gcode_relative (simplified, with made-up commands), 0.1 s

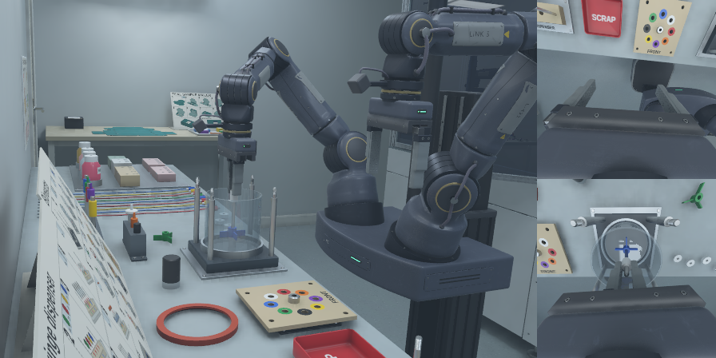R 441 -60 171, 0 0 -100, 8 -100 0, 16. L 307 342 282, 0 0 -100, 1 -100 0, 110. Base. Camera 838 1057 432, -39 -90 -19, -92 39 5

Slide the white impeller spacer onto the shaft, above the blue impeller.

T1 G91 G1 X-0.3 Y-0.5 Z-13.6 A0.0 B0.0 C0.0 S0.0
